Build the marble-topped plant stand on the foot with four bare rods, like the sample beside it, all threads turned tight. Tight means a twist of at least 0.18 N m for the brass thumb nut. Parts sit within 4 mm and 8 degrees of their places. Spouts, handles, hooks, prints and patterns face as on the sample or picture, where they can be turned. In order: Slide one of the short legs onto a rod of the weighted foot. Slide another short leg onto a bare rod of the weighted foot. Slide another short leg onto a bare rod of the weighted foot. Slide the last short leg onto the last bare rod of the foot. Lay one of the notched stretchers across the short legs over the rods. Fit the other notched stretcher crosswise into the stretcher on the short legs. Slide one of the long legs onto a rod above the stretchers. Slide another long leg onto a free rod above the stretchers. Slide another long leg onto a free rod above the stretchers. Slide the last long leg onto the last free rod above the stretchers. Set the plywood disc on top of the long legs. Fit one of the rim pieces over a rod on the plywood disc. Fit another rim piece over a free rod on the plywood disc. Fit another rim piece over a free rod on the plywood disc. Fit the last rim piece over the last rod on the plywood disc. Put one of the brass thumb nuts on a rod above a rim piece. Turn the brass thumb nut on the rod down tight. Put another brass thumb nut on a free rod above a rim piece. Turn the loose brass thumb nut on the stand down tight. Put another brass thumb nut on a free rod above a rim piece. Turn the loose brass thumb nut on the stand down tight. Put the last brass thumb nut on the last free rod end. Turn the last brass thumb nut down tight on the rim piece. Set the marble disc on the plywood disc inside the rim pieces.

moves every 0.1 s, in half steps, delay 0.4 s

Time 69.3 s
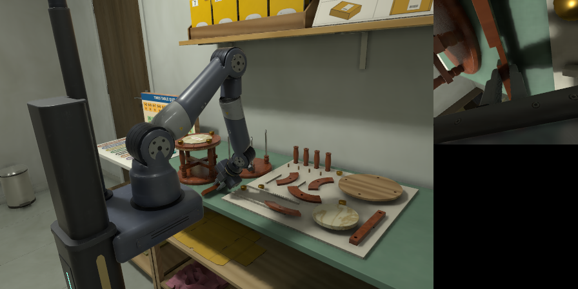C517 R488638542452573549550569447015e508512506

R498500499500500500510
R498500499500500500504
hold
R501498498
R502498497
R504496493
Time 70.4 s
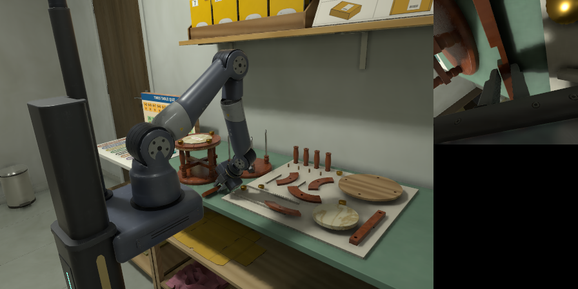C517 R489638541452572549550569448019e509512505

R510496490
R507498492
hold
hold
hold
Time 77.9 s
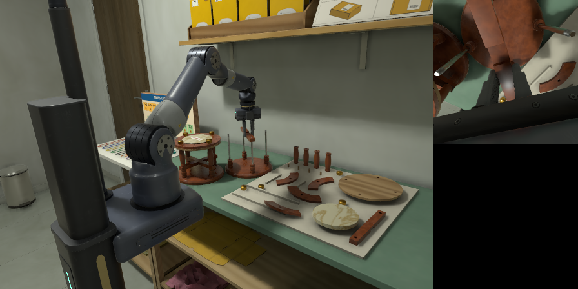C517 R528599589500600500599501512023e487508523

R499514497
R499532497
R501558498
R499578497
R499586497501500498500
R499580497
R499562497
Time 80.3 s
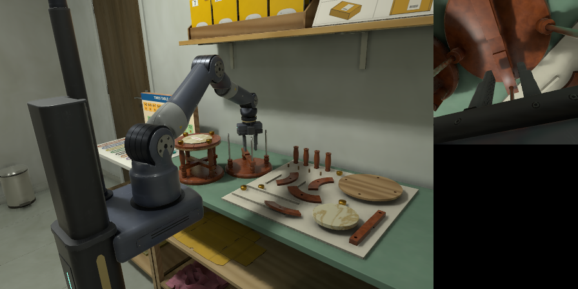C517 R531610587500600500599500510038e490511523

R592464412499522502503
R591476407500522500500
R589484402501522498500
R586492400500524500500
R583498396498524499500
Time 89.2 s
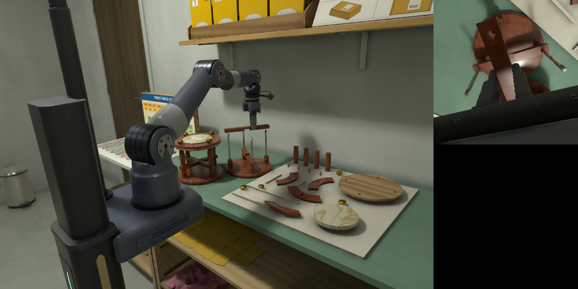C517 R535593599500600499512499401023e491520529

R500504496
R500508496
R500508496502500501500
R499510497
R499508497
R499512497
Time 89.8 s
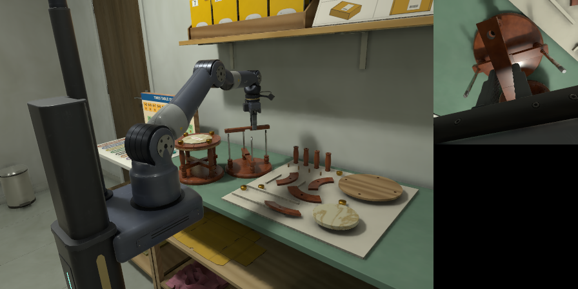C517 R536594598500600499512499401023e491520528

R499510497
R499510497
R499508497
R499510497
hold
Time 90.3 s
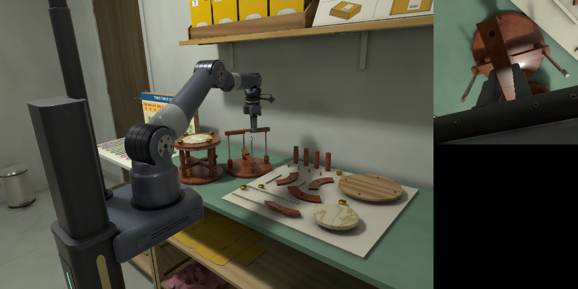C517 R536597598499600499512500401023e491520529

R499498497500500500500
R499498497499500502500
hold
hold
hold
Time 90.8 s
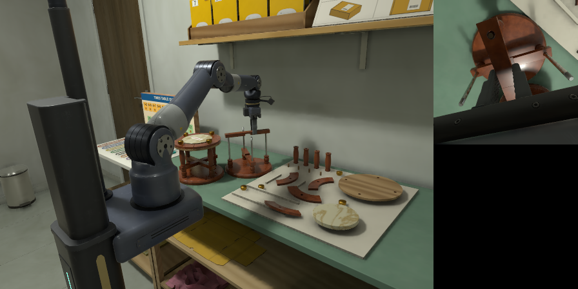C517 R536598598500600500512500401023e491520529

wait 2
R499494497
R498492499
R498496499
R499506497
R499510497
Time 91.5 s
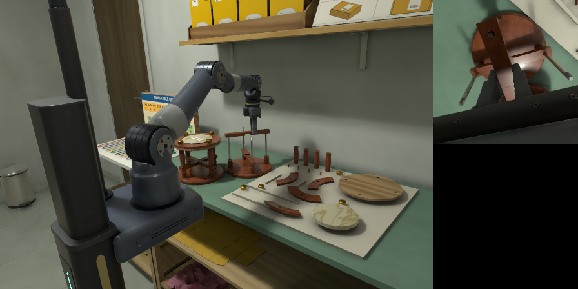C517 R535598598500600499512499401023e491521529

hold
hold
hold
R500512496
R500528496
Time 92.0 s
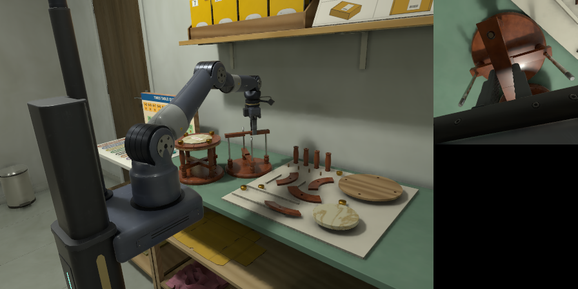C517 R535599598500600499512499401023e491521529

R499550497
R499562497
R499570497
R501568498
R499554497
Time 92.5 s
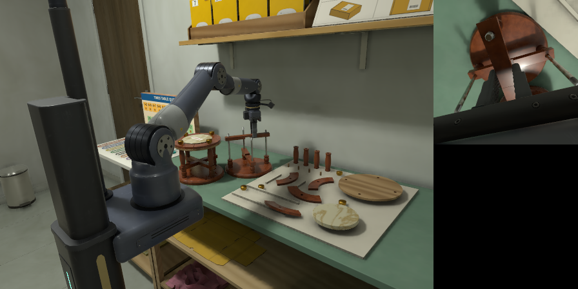C517 R535607598500600499512499401023e492523530

R499536497
R499518497
hold
hold
hold
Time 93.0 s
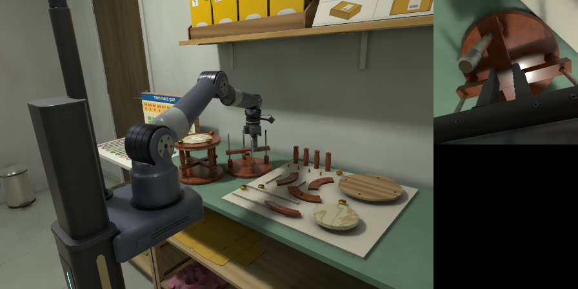C517 R535622598500600499512499401023e493531532

R499502497
R499506497
R499510497
R499510497
R501510498
R501510498
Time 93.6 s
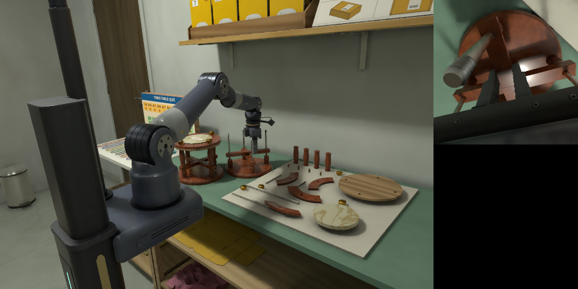C517 R535623598500600499512499401023e493531532

R499508497
R499504497
hold
hold
R499498497502500501515
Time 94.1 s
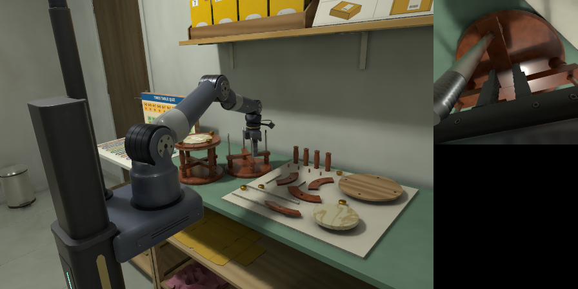C517 R535627598500600499512499401023e494533533

hold
hold
hold
hold
hold
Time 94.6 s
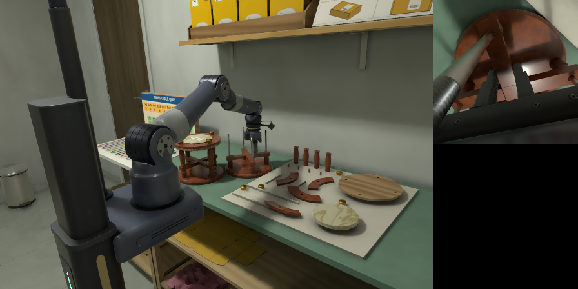C517 R535627598499600500512500401036e494533533

R498482499
R499460497498498499500
R507426488502494492500
R515402479507488483504
R527384465512480472500
R541386457513472461500
R556402459516468456500
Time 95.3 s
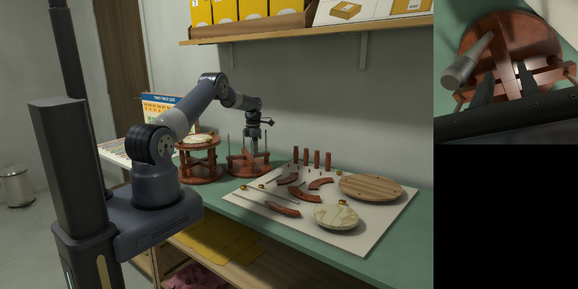C517 R536619597501600500514500401038e493527531

R568432466517466454500
R580472482515470458500
R587506497512474463500
R591546514510480471500
R592574525508486479500
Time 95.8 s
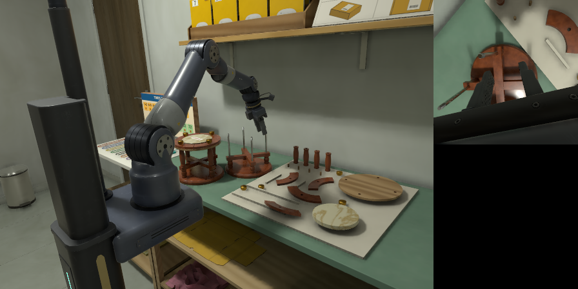C517 R548593588533593518540504408042e486500516

R582584534505492487500
R566582534504496493500
R546564524502498497500
R528542516
R512518507
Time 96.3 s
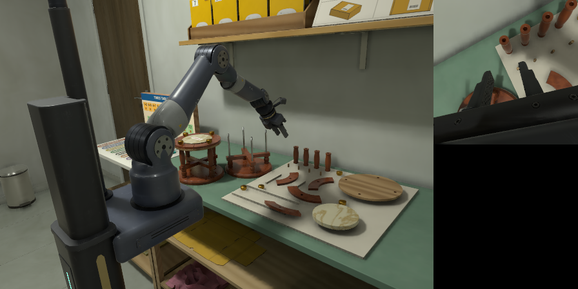C517 R574608594550580533556500417042e497512519

R503506502
hold
hold
hold
hold
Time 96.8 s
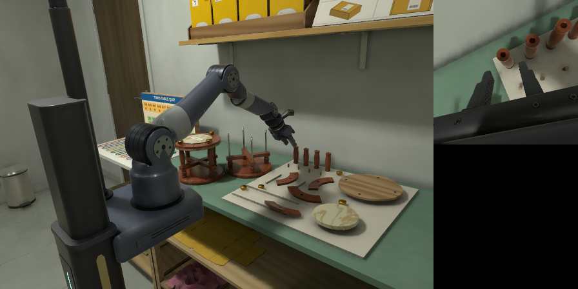C517 R579616597550580534556499417042e502524523

hold
R498498499
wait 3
R508510502
R516524509
R522536513
R526538515
R525534512503500499500
R519528511
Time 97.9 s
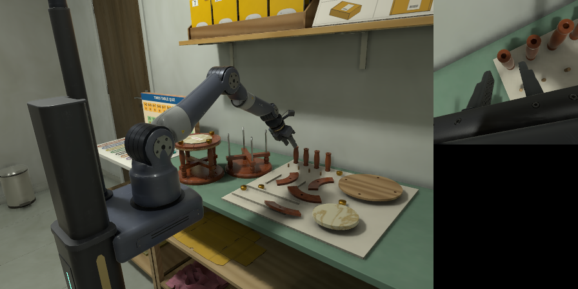C517 R581618598550580533556499417042e503528524

R516522509
R512518507
hold
R500502500
hold
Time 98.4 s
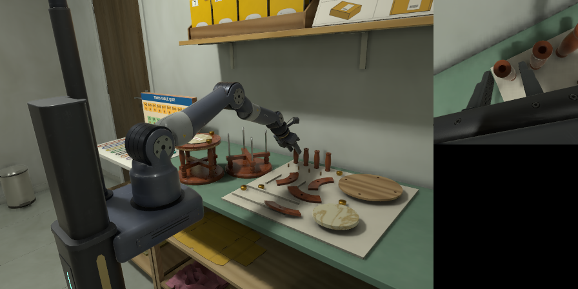C517 R587627602550579534556500417042e507542526

R498498499500500500460
R499498497500500500460
R499498497500500500460
hold
hold
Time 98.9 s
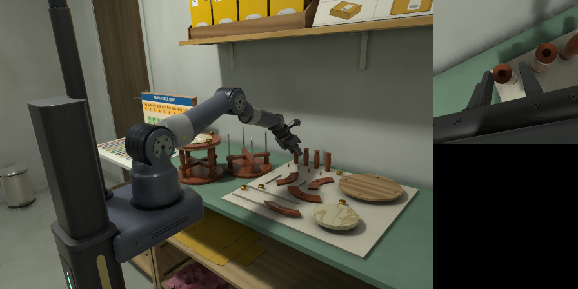C517 R587629603550579534556500417036e507545526

hold
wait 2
R500480500
R498460499
R493436500500502500500
R482422503501504498500
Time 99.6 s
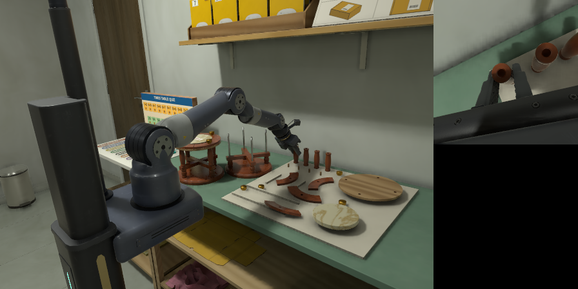C517 R587629603550579534556500417024e507545526

R456406512500512500500
R429402519500520500500
R407408525500524500500
R397418526500528500500
R392426527500530500500
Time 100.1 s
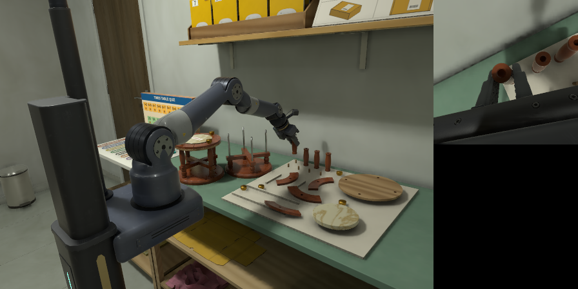C517 R583612604552579532553500415024e502531526

R386430529500532500500
R383438530499532502500
R383444530499532502500
R388458530500530500500
R403472525498526499500
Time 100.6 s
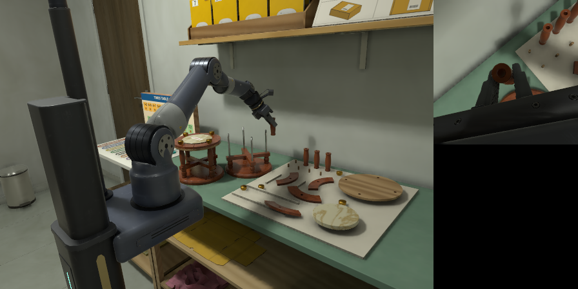C517 R555590612559579518529500404024e484516530

R431492515500520500500
R461504507500512500500
R486506501
R496502500
hold
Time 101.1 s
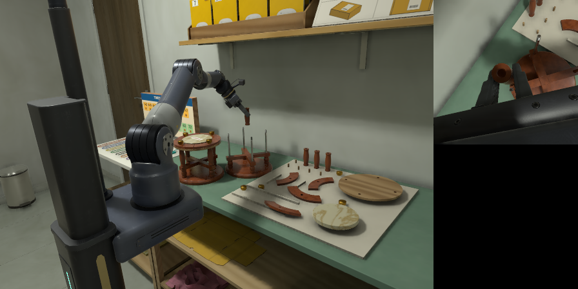C517 R528581619562579502504499400024e469519538

hold
hold
R500502496
R500506496503500499500
R500508496
R499510497
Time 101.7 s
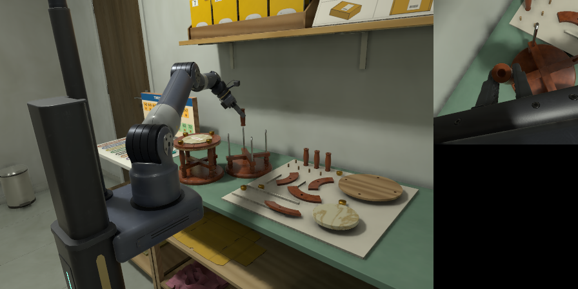C517 R526582620561579500502499400024e469521539

R499510497
R499510497
R499510497
R499510497
R500508496
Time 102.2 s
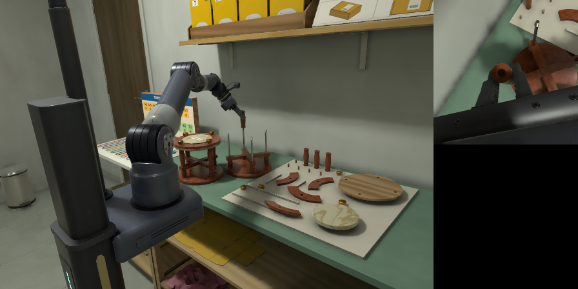C517 R526585620562579501502500400024e469521539

R500508496
R499506497
R499504497
hold
hold
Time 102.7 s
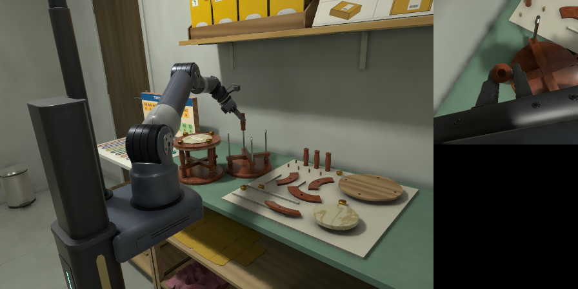C517 R526588620562579501502500400024e469521539

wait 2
R501512498
R501528498
R499552497
R499568497
R499576497
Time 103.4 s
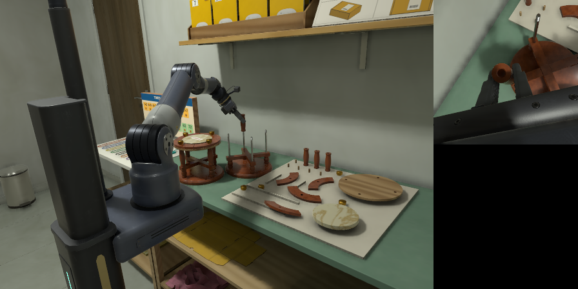C517 R526590620562579501502500400024e469522540

R499568497
R499550497
R499532497
R500514496
R500506496500500500516
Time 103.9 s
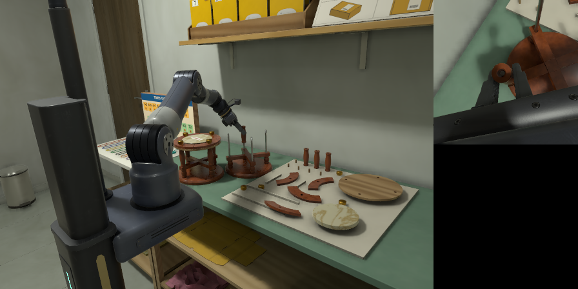C517 R526607620562579501502500400024e469530543

hold
R501498498
hold
hold
hold
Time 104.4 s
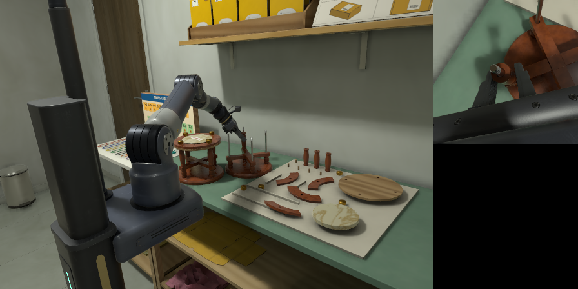C517 R526612619562579501502500400040e470533544

R499480497
R500456496
R504422493
R512398491500498500500
R528388484501496498500
R546394473499494497500
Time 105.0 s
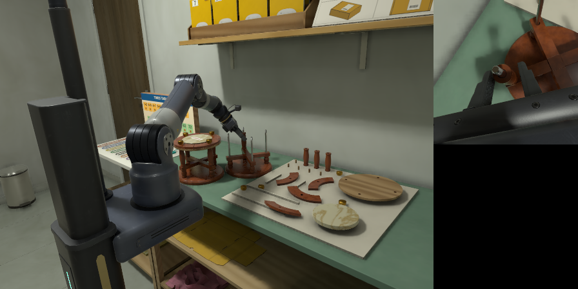C517 R527608620562579501502500400040e470530543

R567422460500490496500
R584456451501488494503
R598496443501486494500
R607526439501484494500
R608552438500484493500
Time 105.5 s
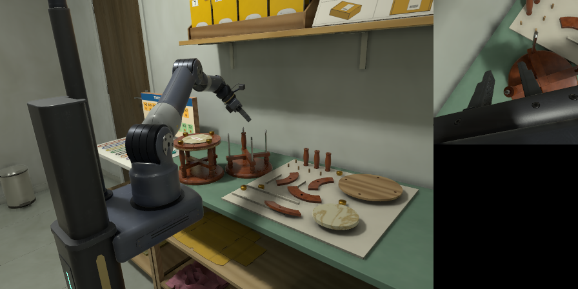C517 R536582614563577505507500400040e473514534

R603564442501486491500
R596576447502486492500
R590582448501486494500
R578584453500488496500
R567582460502490497500
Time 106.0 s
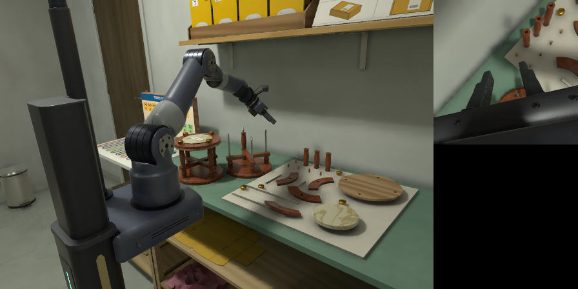C517 R564591599567573514521500402043e486511526

R543564474502494497500
R522544485
R507520495501498498500
R502504497
hold
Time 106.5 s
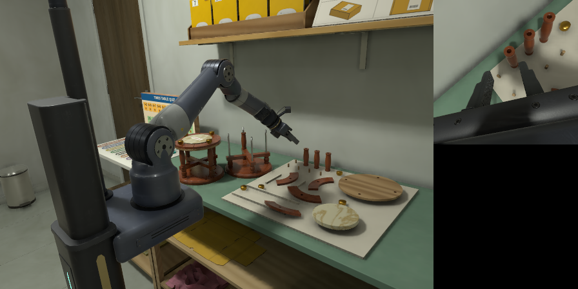C517 R584613589568571521531500405043e500522523

hold
R511510502
R524524507
R536536509
R540538511
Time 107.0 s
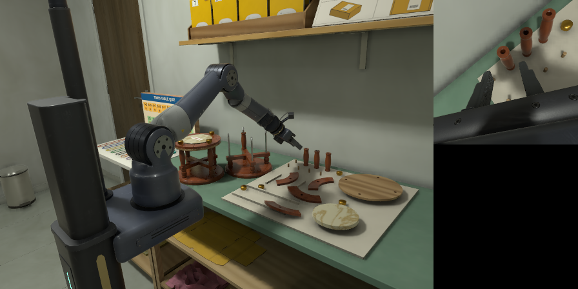C517 R585615588568570522531500405043e501523523

R536534509
R528528507
R522522506
R519518504
R511508502
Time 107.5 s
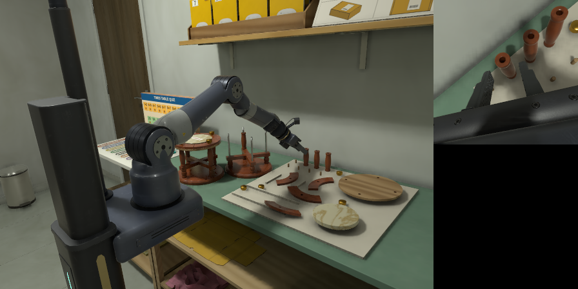C517 R594624591568570522531500405043e506537525

R503502499
hold
R499498497500500500460
R499498497500500500460
R499498497500500500460
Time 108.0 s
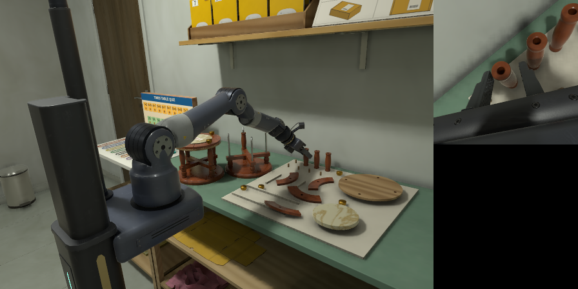C517 R598628593568570522531500405043e508545525

R498498499500500500466
hold
hold
R499498497
hold
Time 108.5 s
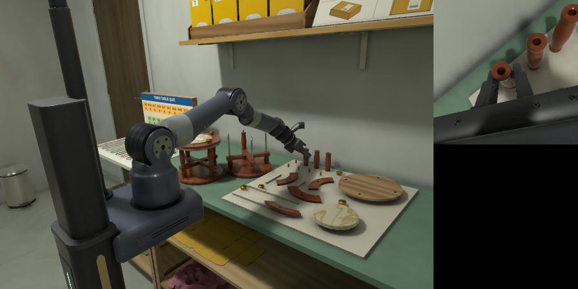C517 R598628593568570522531500405024e508545525

hold
R499482497
R498460499
R494434499500502500500
R484416500500504500500
R459400506500508500500
R434392510500512500500
R414394513500516500500
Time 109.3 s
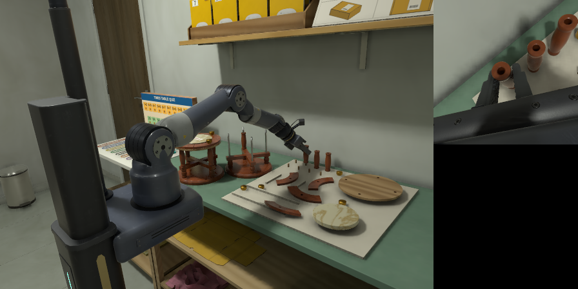C517 R597621593568570522531500405023e507539525

R402404513500518500500
R391412516500520500500
R389422516500522500500
R393438517499522502500
R404458514499518502500
